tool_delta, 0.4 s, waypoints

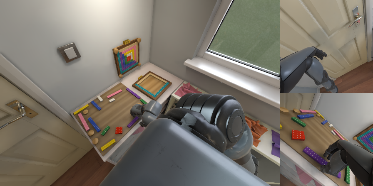R -20 655 324, 1 100 0, -77 1 64, 28, tips 17 24 124, 26 69 124, 6 69 124, -13 40 67. L -643 403 -155, 0 100 0, 77 0 -64, 96, tips 17 13 122, 29 -106 123, 6 -107 125, -18 -107 121. Base. Head -50 51. Camera 693, 0 78 63, 100 0 0

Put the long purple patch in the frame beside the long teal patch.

R500501512500500500492t500506500i500496500m500496500r500500500 L500500500 B500500500 E501500
